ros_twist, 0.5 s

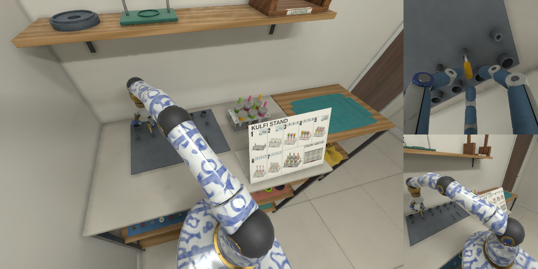R 681 274 126, 15 6 -99, 84 52 16, 30, tips 0 -22 146, 20 12 146, -21 12 146. Base. Head -14 50. Camera 15 133 763, 62 -15 -77, -23 -97 0

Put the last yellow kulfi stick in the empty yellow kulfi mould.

twist: {linear: {x: 0.000, y: -0.001, z: -0.035}, angular: {x: -0.01, y: -0.01, z: 0.00}}
gripper: {position: 0.016}
thumb: {thumb_x: 0.000, thumb_y: 0.010, thumb_z: 0.000}
index: {index_x: -0.012, index_y: -0.007, index_z: 0.000}
middle: {middle_x: 0.010, middle_y: -0.005, middle_z: 0.000}
cmd_vel: {linear: {x: 0.000, y: 0.000}, angular: {z: 0.000}}
head: {pan: 0.00, tilt: 0.00}
